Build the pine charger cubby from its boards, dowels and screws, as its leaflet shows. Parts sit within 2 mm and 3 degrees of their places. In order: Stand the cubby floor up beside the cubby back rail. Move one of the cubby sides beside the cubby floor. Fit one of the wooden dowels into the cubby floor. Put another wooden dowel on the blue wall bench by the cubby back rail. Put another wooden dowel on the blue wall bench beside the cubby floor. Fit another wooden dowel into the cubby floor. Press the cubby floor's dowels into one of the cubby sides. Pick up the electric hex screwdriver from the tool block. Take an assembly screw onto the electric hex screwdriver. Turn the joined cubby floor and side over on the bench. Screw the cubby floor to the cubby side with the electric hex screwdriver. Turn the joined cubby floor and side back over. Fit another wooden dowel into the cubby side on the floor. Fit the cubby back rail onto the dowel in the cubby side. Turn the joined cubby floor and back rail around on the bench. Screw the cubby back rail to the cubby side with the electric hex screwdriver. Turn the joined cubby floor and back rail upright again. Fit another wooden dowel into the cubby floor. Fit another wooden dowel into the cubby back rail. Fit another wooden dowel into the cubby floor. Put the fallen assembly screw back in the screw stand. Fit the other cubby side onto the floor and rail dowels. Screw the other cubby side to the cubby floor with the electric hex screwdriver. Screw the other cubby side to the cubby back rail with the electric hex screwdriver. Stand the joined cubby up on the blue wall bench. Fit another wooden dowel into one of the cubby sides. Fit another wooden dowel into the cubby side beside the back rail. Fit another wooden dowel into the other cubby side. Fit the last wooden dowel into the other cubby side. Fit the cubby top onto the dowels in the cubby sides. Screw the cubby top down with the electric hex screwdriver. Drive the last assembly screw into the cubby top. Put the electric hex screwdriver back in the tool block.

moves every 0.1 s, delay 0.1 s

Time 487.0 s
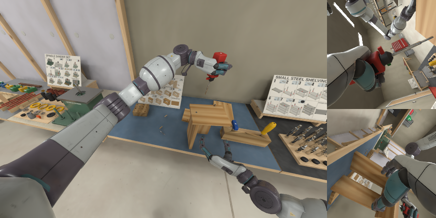C542 R569632329510502599401501510098t521499653i530617655m506617655e660582198 L579551380600509503496511599000t513444641i527462631m508457597e444580340 E513541

hold
L500499500
hold
L494496497
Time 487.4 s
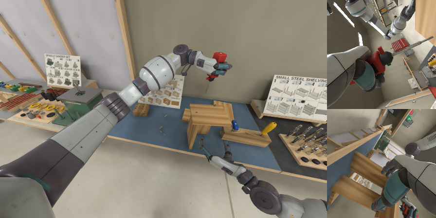C542 R569632329510501599401501510098t521499653i530617655m506617655e660582197 L579551380600509503496511599000t513444641i527462631m508457597e444580340 E513541

L485492493501499501500
L473495488
L462506484500498501500
L456517482500498501500
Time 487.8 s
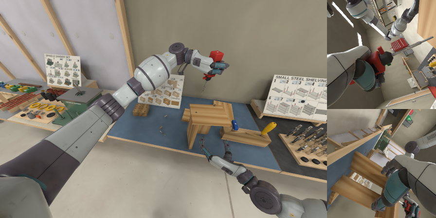C542 R568632329510501599401501510098t521499653i530617655m506617655e660582198 L572550377599510505494510599000t513444641i527462631m508457597e437581339 E513541

L455520481
L457520481501499501500
R500500500 L457521481500499501500
L466516484500499501500
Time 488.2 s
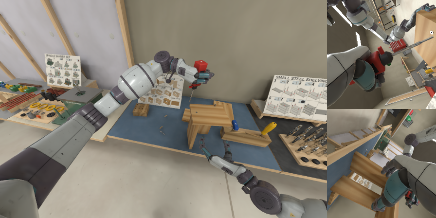C542 R569632329510501599401501510098t521499653i530617655m506617655e660582197 L554558370599510509490509599000t513444641i527462631m508457597e417589333 E513541

L482508492
hold
hold
L502501500500501501500
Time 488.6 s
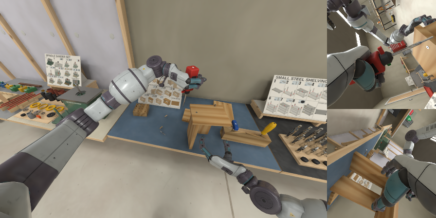C542 R568632329510501599401501510098t521499653i530617655m506617655e660582198 L547561367599510509490509599000t513444641i527462631m508457597e407592329 E513541

R500491498503502499500t500502500i500497500m500497500
R498474496508506495500t500504500i500496500m500495500
R497461494512510493500i500496500
R497457493514512492500t500503500i500496500m500495500
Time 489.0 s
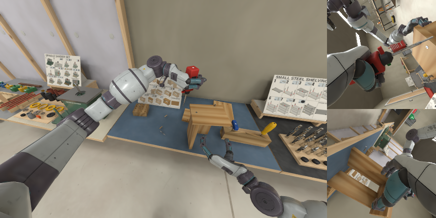C542 R568625328515494599401504515092t521502654i530614655m506614655e660581197 L547562367599510509490509599000t513444641i527462631m508457597e408592329 E513541

R498457493514512492500t500503500i500496500m500495500e499503502 L500499500
R498457494514512492500t500503500i500496500m500495500e499504505
R497457495514512492500t500503500i500496500m500495500
R496459494514512492500t500503500i500496500m500495500
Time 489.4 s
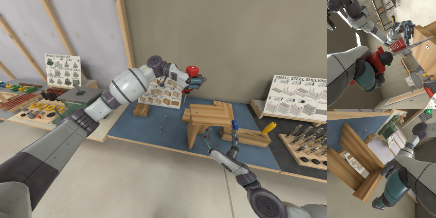C542 R568607326528473592406511532083t521505654i529609655m506608655e660582197 L547562367599510509490509599000t513444641i527462631m508457597e408592329 E513541

R493461496514511492500t500503500i500496500m500495500
R490464500514511492500t500503500i500496500m500495500
R485469504514512492500t500504500i500496500m500495500
R480474508514512492500t500504500i500495500m500495500e478543531
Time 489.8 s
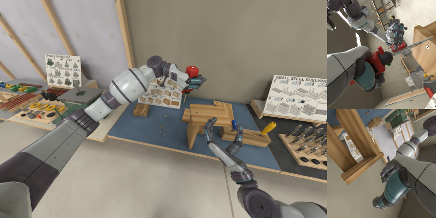C542 R565590325537452579414514549074t521508654i529604655m506602655e657590202 L547562367599510509490509599000t513444641i527462631m508457597e408592329 E513541

R473481512514512492500t500504500i500495500m500495500e472548539
R467486517514511492500t500504500i500495500m500495500
R461493522513511492500t500504500i500495500m500495500
R457497526513511492500t500504500i500495500m500495500
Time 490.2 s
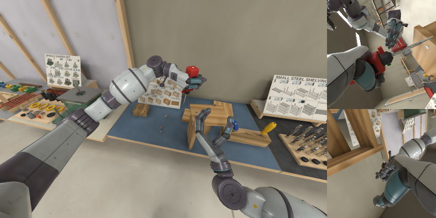C542 R553582330542433561425512565064t521513653i529598655m506596655e646609216 L547562367599510509490509599000t513444641i527462631m508457597e408592329 E513541

R453500527513511492500t500504500i500495500m500495500e444547549
R452501528513511492500t500505500i500495500m500495500e443538549
R451501529513511492500t500505500i501495500m500495500e443530548
R452501529513511492500t500505500i501495500m500494500e443523546
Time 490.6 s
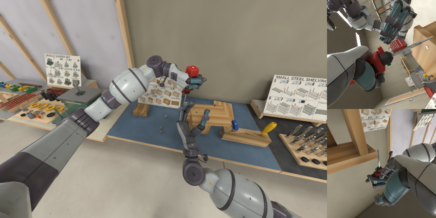C542 R534581340541418540437507578052t521518653i529592655m506589655e624628236 L547561367599510509490509599000t513444641i527462631m508457597e408592329 E513541

R452501529513511492500t500505500i500494500m500494500e445516545
R452502529513511492500t500505500i500495500m500494500e446510544
R462501523510508493500t500505500i500494500m500494500
R480501512t500506500i500494500m500494500
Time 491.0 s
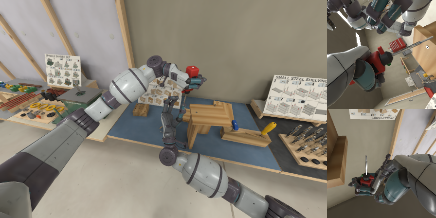C542 R515581352536408517451497587040t521524654i530586655m506582655e601636255 L547561367599510509490509599000t513444641i527462631m508457597e408592329 E513541

R496500502500501499500t500506500i500494500m500494500
Rt500506500i500494500m500494500
Rt500506500i500494500m500494500
Rt500506500i500494500m500494500
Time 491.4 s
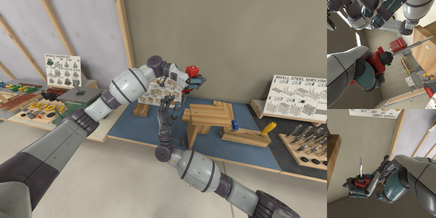C542 R512581353535407514453496588026t522531654i530578655m506575655e595636259 L547561367599510509490509599000t513444641i527462631m508457597e407592329 E513541

Rt500506500i500494500m500494500
Rt500506500i500494500m500494500
Rt500506500i500494500m500494500
Rt500506500i500494500
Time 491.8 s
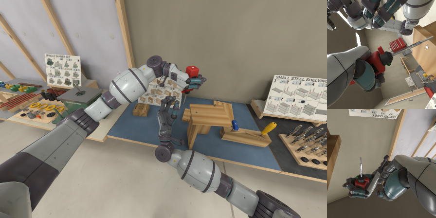C542 R512581353534407515453496588011t522538654i530571655m506568655e595636259 L547562367599510509490509599000t513444641i527462631m508457597e408592329 E513541

Rt500506499i500494499
Rt500506499
R501499501t500506500
R504496503i500499500
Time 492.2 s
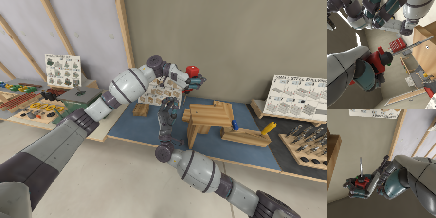C542 R512581353534407515452497588000t522545653i530565654m506564655e595636259 L547562367599510509490509599000t513444641i527462631m508457597e408592329 E513541

R507493505t499504500
R509491507t500502499i499500500m500500499
R509491507t501512496i499493497m500496498
R509491507501500500500t503525490i499484493m501492496
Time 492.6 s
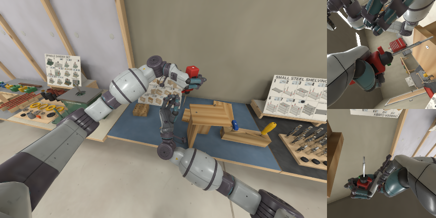C542 R515579355534407515453496588000t521548653i529565655m506564654e597635260 L547562367599510509490509599000t513444641i527462631m508457597e408592329 E513541

R507493506t504535484i499477489m501489494
R504496503t504526488i500481491m501493496
R501499501t503518492i500487494m500497498
Rt502510496i501492497m499499500
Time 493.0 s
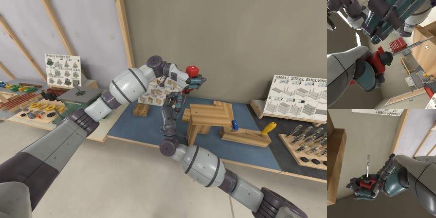C542 R517576357534407514453496588000t520552652i526564654m507560653e598634261 L547562367599510509490509599000t513444641i527462631m508457597e408592329 E513541

Rt502503498i504496499m499502501
R501500500t500497500i501500500m499503501
R503500501t500497500i500501500m500503501
R506500503
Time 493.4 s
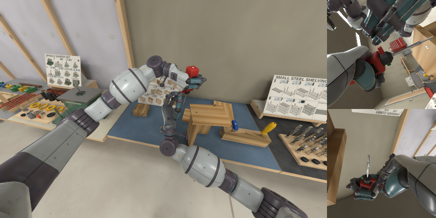C542 R518576358534407514453496588000t521550652i531565654m505562653e599634261 L547562367599510509490509599000t513444641i527462631m508457597e408592329 E513541

R508500504t500501499i500499500
R508500504t502517494i499489496m501495498
R508500504t504530486i499480490m501490494
R507499504t505533483i499477488m501488494
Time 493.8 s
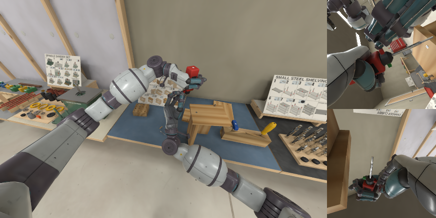C542 R521576359534407514453496588000t520552651i530564654m506562653e600633260 L547562367599510509490509599000t513444641i527462631m508457597e408592329 E513541

Rt505525488i501482491m500492496
Rt505517492i505487495m500495498
Rt503510495i504492497m500498499
Rt501502498i501497499m500501500
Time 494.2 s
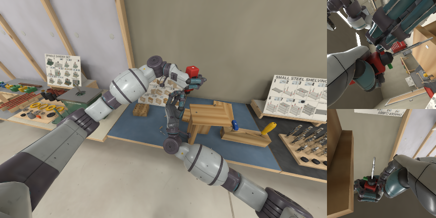C542 R522576360534407514452496588000t520554650i531564654m505561653e601632261 L547562367599510509490509599000t513444641i527462631m508457597e408593329 E513541

Rt500495501i500502501m500503501
Rt500494501i500503501
R500500499i500503501
R494500496t500499500i500501500
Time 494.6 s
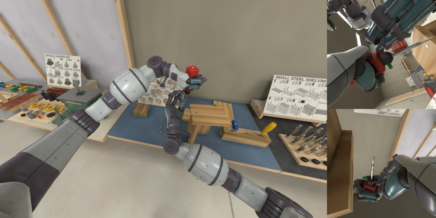C542 R522576360534407514452496588000t520549650i531565654m505564654e601632261 L547562367599509508491509599000t513444641i527462631m508457597e408593329 E513541

R487501492t502516495i499490496m501495498
R483505490t504530487i498480490m501490495e491505501
R483511490t505532485i498478489m502489494
R485517490t500487503i498505502m500503501
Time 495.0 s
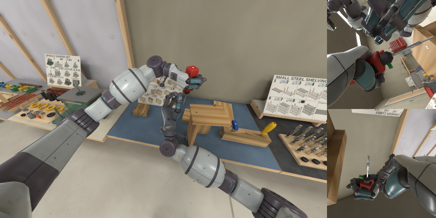C542 R517577357534407514453496588000t520558648i535560652m505561653e599634261 L547561367599510509490509599000t513444641i527462631m508457597e408592329 E513541

R486522490t500484505i497509504m501504502
R487523490500500500500t500486505m500503502
R488521492t500487504i501505502
R492513495t500495501i500501500
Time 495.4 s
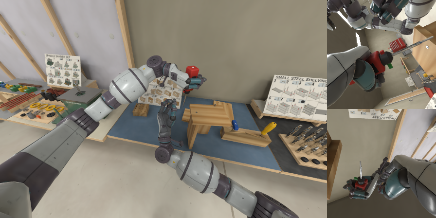C542 R511586353534407514452496588000t520547651i532567655m506565655e594637259 L547561367599510509490509599000t513444641i527462631m508457597e408592329 E513541

Rt501498501i500499500
Ri499498500
Ri499498500
R503502495t501502500m500499499
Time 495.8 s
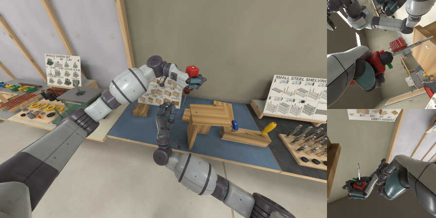C542 R509588352534407514452496588002t520544652i531567656m505565655e592639258 L547561367599510509490509599000t513444641i527462631m508457597e408592329 E513541

R509510479t501503500
R516519463i500499499e522504473
R519523455e525503467
R520522455t500502500e524502467
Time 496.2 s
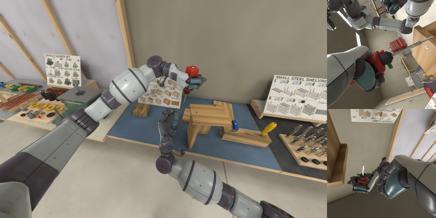C542 R514593342534407515452497588000t521547652i531565655m505564654e597640252 L547562367599510509490509599000t513444641i527462631m508457597e408592329 E513541

R519523455t501503501i499499500e522502467
R518524455e522501467
R518523455t500503501i499499500e520500467
R519523455t501509497i499493497m501497499e519498468
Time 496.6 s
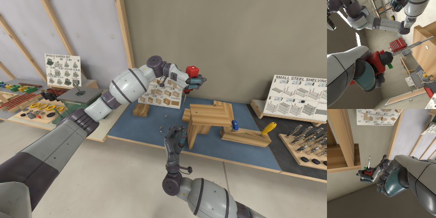C542 R521602323534407515452497588000t521549653i530565655m505564654e607640238 L547562367599510509490509599000t513444641i527462631m508457597e408592329 E513541

R520523455t502520492i499486494m501493497e519497468
R517520461t502517493i500488495m501495497e516496472
R510512477t503517494i500488495m500496498e508498484
R503504492t502508497i500493498m500499500e501500496
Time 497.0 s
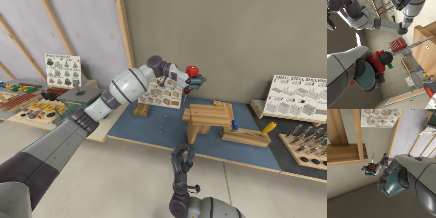C542 R528611307534407516452497588000t521552652i530564654m506561653e615639225 L547561367599510509490509599000t513444641i527462631m508457597e407592329 E513541

Rt501501499i500499499m500501501
Rt500500499i500499500m500502501
R500500500t500500499m500501500
L501499499
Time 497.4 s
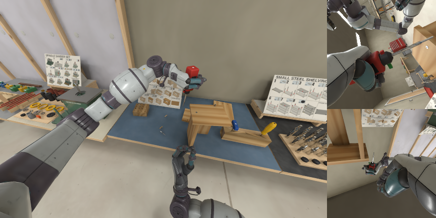C542 R528611306534407515452496588000t521550652i531565655m506563654e616639223 L547562367599510509490509599000t513444641i527462631m508457597e408592329 E513541

L513494505500498500500
Ri500499499 L529486513500494500500
Rt501502500 L541480518499492501500
L544479519499491501500
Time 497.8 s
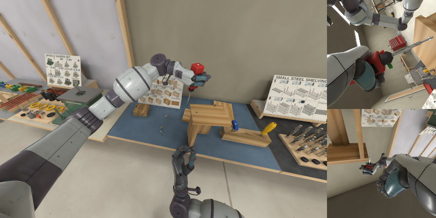C542 R529611306534407514452496588000t520549652i531564655m506563654e616639223 L555558370599509513486509599000t513444641i527462631m508457597e412591331 E513541

Rt501503500 L543479518500491501500
L541480518500491500500
L534487515500492500500
Ri499498499 L526499511500493500500
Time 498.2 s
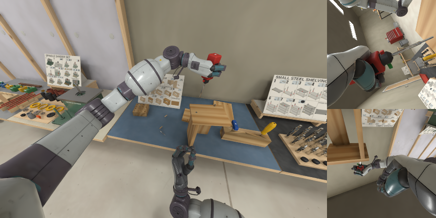C542 R528611306534407514452496588000t521550653i531565655m506563654e615639223 L572550378597509524475510596000t513444641i527462631m508457597e425585336 E513541

L515504507
L505502503
hold
hold
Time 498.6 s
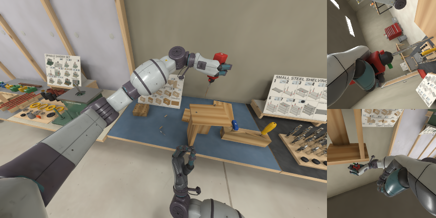C542 R528611306534407514452496588000t521550653i530565654m506563654e615639223 L577551381595509529471510595000t513444641i527462631m508457597e430584337 E513541

hold
hold
hold
L499499500
hold
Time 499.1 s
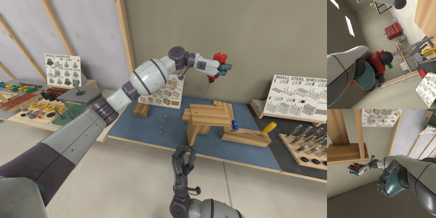C542 R528611306534407514452496588000t521550653i530565654m506563654e615639223 L577551381595509529470510595000t513444641i527462631m508457597e430584337 E513541

hold
hold
R506504503494496503500t501500500i500499500m500502501
R513507506489491507500t500484502i501516503m499518503
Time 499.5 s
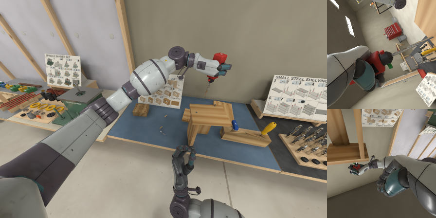C542 R529611306534407515452496588000t521550653i530565654m506563654e616639223 L577551381595509529470510595000t513444641i527462631m508457597e430584337 E513541

R517509506487489508500t500460502i501540503m499541503
R517508507487489508500t500450500i500544501m500544501
R517508507486488508500i499537497
R517507508486488508500m501520497
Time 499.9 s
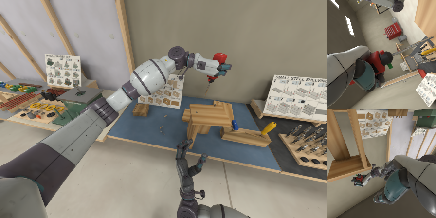C542 R536615310541417537439506579075t521509655i531605657m505604657e623634219 L577551381595509529470510595000t513444641i527462631m508457597e430584337 E513541

R517508508486489508500e526476493
R517507508487489508500
R517507508487488508500i500501500
R518507508487488508500
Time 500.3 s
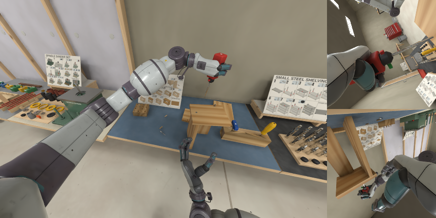C542 R543619314542431559427512567100t521498653i530618654m506618654e633625216 L577551381595509529470510595000t513444641i527462631m508457597e430584337 E513541

R518507508486489508500
R518507508486489508500
R518507509487488508500
R519507509487488508500
